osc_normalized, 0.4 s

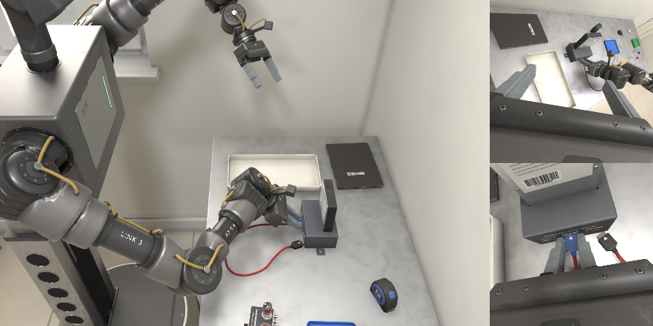R 613 -4 40, 67 0 -75, 0 -100 0, 21. L 533 302 319, 48 -61 -63, -53 -78 35, 110. Camera 470 -785 1039, 0 72 -70, 100 0 -1

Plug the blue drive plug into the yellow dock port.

[0.006, -0.003, -0.001, -0.003, 0.002, 0.003, 0.29, -0.002, -0.001, 0.000, 0.000, 0.000, -0.001, -1.00]
